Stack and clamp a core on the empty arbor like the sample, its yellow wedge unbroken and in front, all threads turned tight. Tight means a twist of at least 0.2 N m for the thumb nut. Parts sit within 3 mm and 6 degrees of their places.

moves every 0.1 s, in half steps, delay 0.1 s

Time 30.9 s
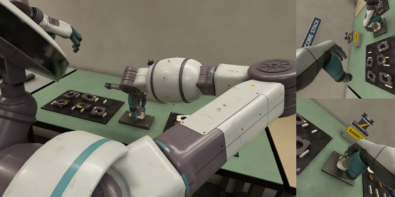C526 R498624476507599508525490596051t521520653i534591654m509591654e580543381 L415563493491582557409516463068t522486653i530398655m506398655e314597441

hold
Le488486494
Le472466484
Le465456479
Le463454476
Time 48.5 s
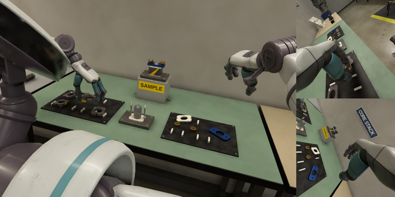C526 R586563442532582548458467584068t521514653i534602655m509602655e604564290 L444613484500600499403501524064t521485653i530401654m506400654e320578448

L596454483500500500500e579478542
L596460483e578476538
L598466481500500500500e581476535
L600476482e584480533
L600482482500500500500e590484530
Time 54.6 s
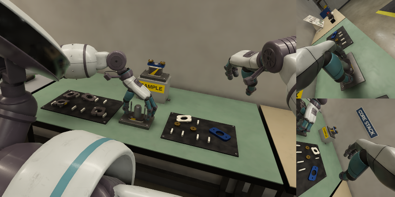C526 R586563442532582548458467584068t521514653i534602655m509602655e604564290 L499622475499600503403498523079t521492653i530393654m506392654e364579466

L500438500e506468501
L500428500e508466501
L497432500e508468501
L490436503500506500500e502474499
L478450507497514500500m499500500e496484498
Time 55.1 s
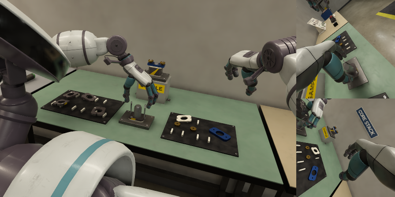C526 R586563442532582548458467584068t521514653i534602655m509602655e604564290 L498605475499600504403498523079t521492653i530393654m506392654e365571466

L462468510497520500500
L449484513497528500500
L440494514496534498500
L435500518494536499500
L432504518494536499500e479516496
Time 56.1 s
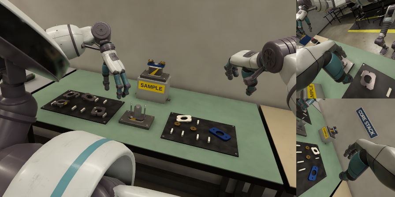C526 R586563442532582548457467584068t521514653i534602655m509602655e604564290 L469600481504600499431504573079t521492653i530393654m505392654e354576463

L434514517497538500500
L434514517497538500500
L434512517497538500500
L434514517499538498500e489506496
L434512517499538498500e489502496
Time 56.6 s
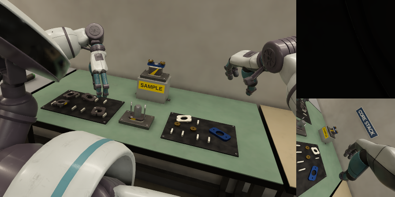C526 R586563442532582548458467584068t521514653i534602655m509602655e604564290 L451603485506600495460507591079t521492653i530393654m505392654e350580462

L436514515499536498500e486496496
L436514515499536498500e483482495
L434514517499538498500e479466493
L434512517498538497500e478460492
L436514515499538496500e477442490
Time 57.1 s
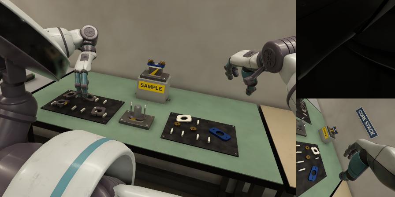C526 R586563442532582548457467584068t521514653i534602655m509602655e604564290 L434607489508599492493509599079t521492653i530393654m505392654e345577460

L434512517500536497500e473422485
Re501506502 L433512515500536497500e479406483
Re501506502 L434512514499536496500e485406481
L436510515499536496500e488410479
L440514514500532497500e494430482
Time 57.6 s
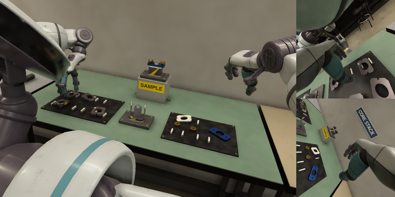C526 R586563442532582548458467584068t521514653i534602655m509602655e604564290 L417610493510599488526509596079t521492653i530393654m505392654e339558457

L449514513500528497500e494454487
L463518509502520499500e497474492
L479516506502512499500e498490497
L490512503501506502500
hold
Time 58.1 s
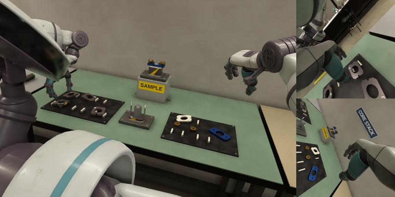C526 R586563442532582548457467584068t521514653i534602655m509602655e604564290 L407614495510599486544508589079t521492653i530393654m505392654e337547453

hold
hold
hold
hold
L501508502
L501516504502500499500
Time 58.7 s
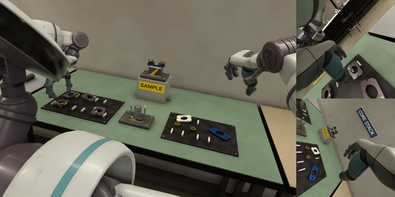C526 R586563442532582548457467584068t521514653i534602655m509602655e604565290 L407614495509599487545508589079t521492653i530393654m505392654e338547453

L502528506504500499500
L501534507
L501536504503500500500e507506505
L501532504503500500500
L501526502
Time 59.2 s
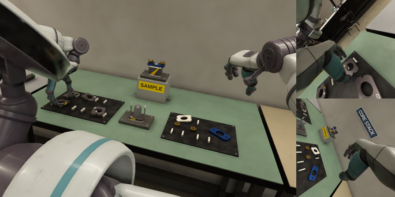C526 R586563442532582548457467584068t521514653i534602655m509602655e604565290 L407622497509599489545506589079t521492653i530393654m505392654e338550454

L500524500
L500518500
L498512501
L500506500
L500504500
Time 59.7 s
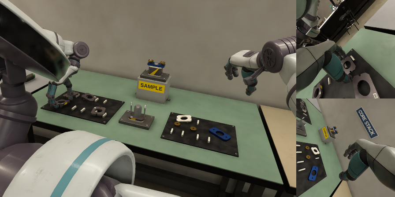C526 R586563442532582548457467584068t521514653i534602655m509602655e604565290 L407627497509599490545505589079t521492653i530393654m505392654e338552455

hold
hold
Lt501500500
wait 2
L500502500t501497500i500504500m500504500
Lt500494500i500506500m500507500
Lt500490500m500505500
Lt500495500i500505500m500505500
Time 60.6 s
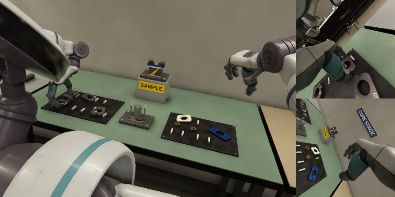C526 R586563442532582548458467584068t521514653i534602655m509602655e604565290 L407627497509599490545505589072t521489653i530397654m505397655e338552455

L499502498t501496500i499500500m500505500
Lt501496500i500504500m500502500
Lt502484499i500510500m500503499
Lt502473496i500517498m501506498
Lt502471496i499518498m501508498
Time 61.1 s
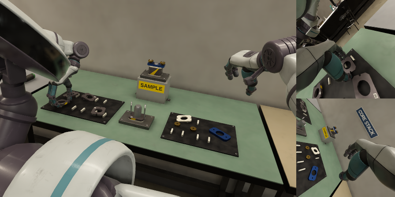C526 R586563442532582548458467584068t521514653i534602655m509602655e604565290 L407627497509599490545505589064t521485653i530400655m505401654e338552455

Li499520497m500510498
Lt502475497i499518498m500509499
Lt502478497i500516498m500507499
L500500500t502481498i500513499m500505499
L500496500t502483498i500511499
L500488500501500502500t502485498i500510499m500504499
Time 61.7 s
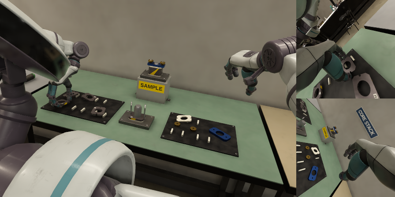C526 R586563442532582548457467584068t521514653i534602655m509602655e604565290 L407627497509599490545505589063t520484653i530400655m506402654e338552455

L502476499507500505500
L503466498510500510500t501491499i500508499m500504500e503474495
L503464498514500512500t500496500i500505500m500504500e505466493
L503470498514496512500t499510502i500493501m500497501
L502482499508476507500m500495501
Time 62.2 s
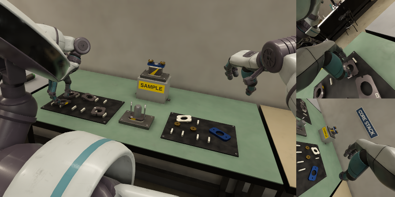C526 R586563442532582548458467584068t521514653i534602655m509602655e604565290 L407621497503600496544502590040t522470652i530411654m506408654e338547454

L500496500502474503500
L497502502500486500500t500504500
hold
hold
hold
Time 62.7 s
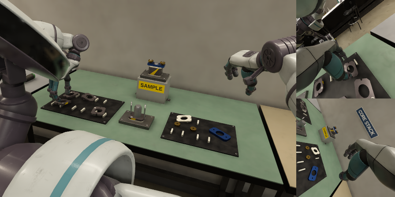C526 R586563442532582548457467584068t521514653i534602655m509602655e604565290 L407619497500600500532499595057t521481653i530403655m506403654e337547453

Lt500502500i499497500m500502499
Lt500510501i497488502m501518491
Lt500520501i494477501m501532472
Lt501524500i494477499m502537452
Lt501523497i495481496m502524450
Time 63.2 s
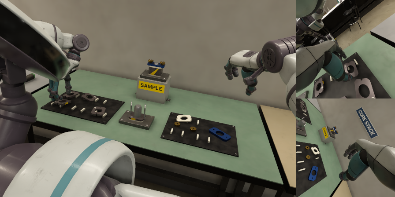C526 R586563442532582548457467584068t521514653i534602655m509602655e604565290 L407618497501600500532499595064t521491654i527390657m506422643e337547453

Lt500514497i497489497m502510472
Lm501503491
Lm500500496
Lt500501500
hold
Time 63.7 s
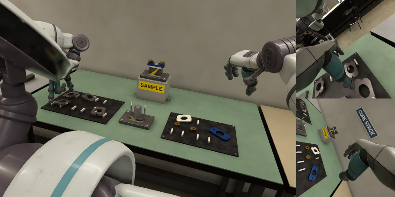C526 R586563442532582548457467584068t521514653i534602655m509602655e604565290 L407618497501600500532499595085t521513652i522370653m509446597e337547453

hold
L500500500500494500500t500494501i500501500
L498500501498486501500t500491501i500504501
L500500503497478500500t500488501i500507502
L501500504497472500500t500489500i500509501
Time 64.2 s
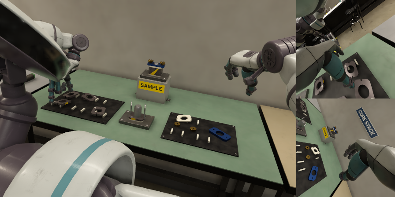C526 R586563442532582548457467584068t521514653i534602655m509602655e604565290 L407618497500600500528500596079t521508653i522372653m508446593e337547453

L500498503496466501500t500489500i500510501e489504496
L500498503494464499500t500489500i500510500
L498498504496462498500t500490500i500510500
L498500504496462498500t500492498i500511500e480504491
L498498504494462499500t500494496i500511496
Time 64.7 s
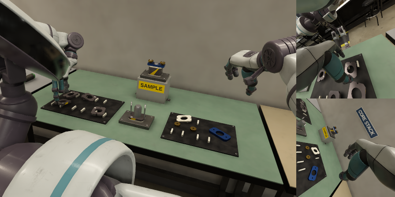C526 R586563442532582548458467584068t521514653i534602655m509602655e604564290 L407618497501600496498504600054t522491653i522388655m508446593e334549452

L501498504494464499500t500495493i500509493
L500500503494462499500t500497494i500504494
L500500503494462499500i500502495
L498498504496462501500t500498498i500501500m500500499e471522490
L498498504496464501500t501500499i500501498
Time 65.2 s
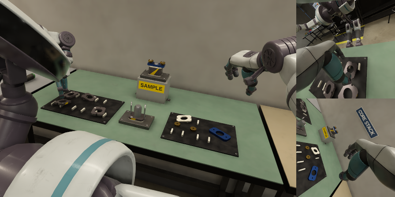C526 R586563442532582548457467584068t521514653i534602655m509602655e604565290 L407618498503600492464508593040t522483646i522400648m508446593e328551449

L500500503496464501500t499500499i500500499
L500500503496462501500t500501500e468522485
L500498503494462502500
L500500503494462502500
L501498504494462502500
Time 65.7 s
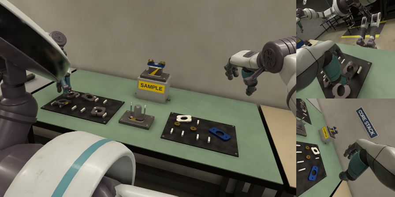C526 R586563442531582548457467584068t521514653i534602655m509602655e604565290 L407617499504599488435511575039t522483645i522401646m508446593e321556446

L498500504494462502500
L500498503496466501500
L500500503496470501500
L500500503497476500500
L498500501498482501500
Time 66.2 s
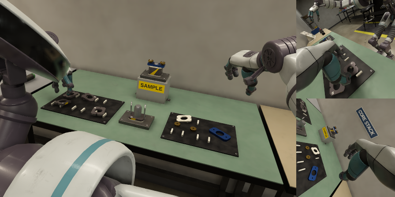C526 R586563442532582548457467584068t521514653i534602655m509602655e604565290 L407617500506599484414513550040t522483645i522401646m508446593e314558441

L500498500500490500500
L500500500
hold
hold
hold
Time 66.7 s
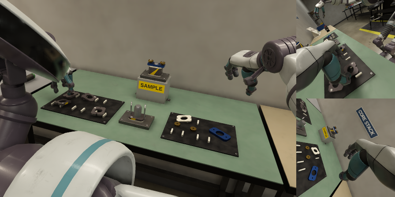C526 R586563442532582548458467584068t521514653i534602655m509602655e604565290 L407617500507599484410513542040t522483645i522401646m508446593e311558440

L499508498498500501500
L499518498
L499530498497500500500e504506505
L500536497e501504502
L500538497
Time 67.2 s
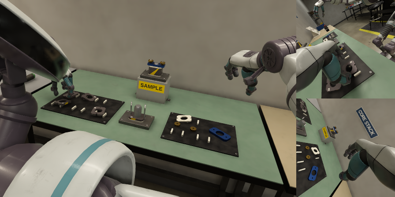C526 R586563442532582548457467584068t521514653i534602655m509602655e604565290 L407621500507598483410514542040t522483645i522401646m508446593e312559440

L499536498
L499526498
L500518500
L500510500
hold
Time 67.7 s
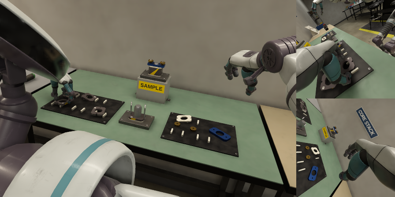C526 R586563442532582548457467584068t521514653i534602655m509602655e604565290 L407628500507598483410514542039t522483645i522401646m508446593e312562440

hold
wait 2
L499508498t500499497i501502497
L499510498t501496492i502505492
L500512497t502495492i502505492
L500508497t502495492i501502497
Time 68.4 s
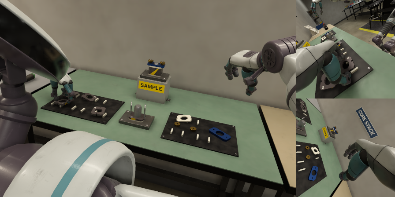C526 R586563442532582548458467584068t521514653i534602655m509602655e604565290 L407629499506598483410513542036t523481641i523404642m508446593e312562440

L499504498499500498500t500497497i499498504
L500502500t500495501i501507499m500500499
L500502500t500489502i502516495m500501496
L502502499t501483499i503522490
L500504500t501482497i503518493m500500496
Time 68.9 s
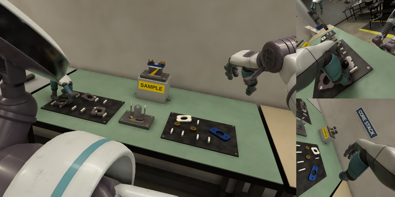C526 R586563442532582548458467584068t521514653i534602655m509602655e604565290 L407630499507598482410514542030t524476637i524408639m508446591e312563440

Lt502483495i503516494m501500496
Lt501482495m501500496
Lt501481495m500500496
Lm500500496
hold
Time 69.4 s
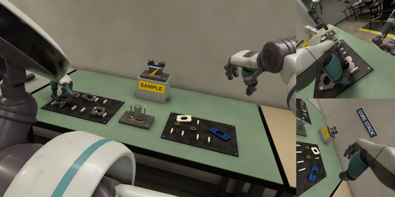C526 R586563442532582548458467584068t521514653i534602655m509602655e604565290 L407630499507598483410514542028t524476637i525409637m509446585e312563440

Lt501482495m500500496
L498504501
L498498501
L498492501m500498499
L498484501
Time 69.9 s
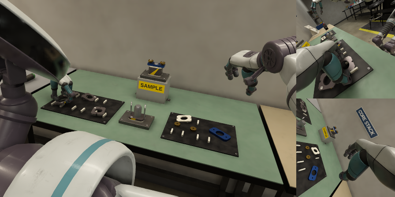C526 R586563442532582548458467584068t521514653i534602655m509602655e604565290 L407630499507598483410514542028t524476638i525410637m509446580e312563440

L500472500e500484497
L500466500
L500468500
L500476500t503481494i502514497
L500486500
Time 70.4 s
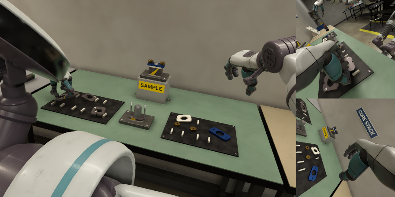C526 R586563442532582548457467584068t521514653i534602655m509602655e604565290 L407623499507598483410514542029t523477638i525410636m509444579e311560440

hold
hold
L503500498501508502500
L509500495502516503500
L517500492504524505500
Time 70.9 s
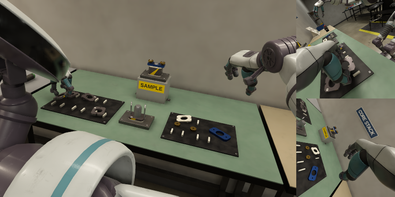C526 R586563442532582548457467584068t521514653i534602655m509602655e604565290 L407622499507598483411514544029t523477638i525410637m509444579e312560440

L520500489505530503500
L521502488505532503500e538488526
L521502488507534505500e540484525
L521500488507536505500e543482525
L521502488505536506500
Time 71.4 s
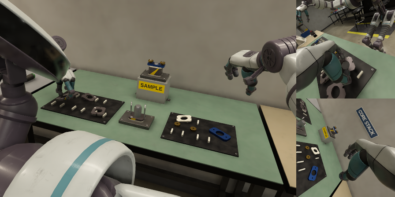C526 R586563442532582548458467584068t521514653i534602655m509602655e604565290 L412622497499599487425508566029t523477638i525410637m509444579e320557446

L523500487505536506500
L523502487508536507500
L521500488507536505500
L520500487507536505500e541486519
L520502487507534505500e538482516
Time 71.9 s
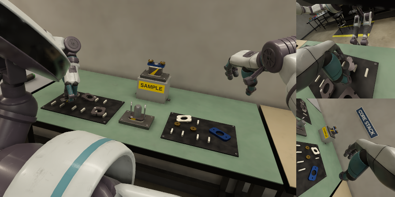C526 R586563442532582548458467584068t521514653i534602655m509602655e604565290 L417623494491599495451500587029t523477638i525410637m509444579e330555452

L522502485507534505500e538486516
L522502485505536506500e541488516
L520502487505536506500t503480493i501513496e536488513
L521500488508534507500e536488513
L520502487508534507500e534488511
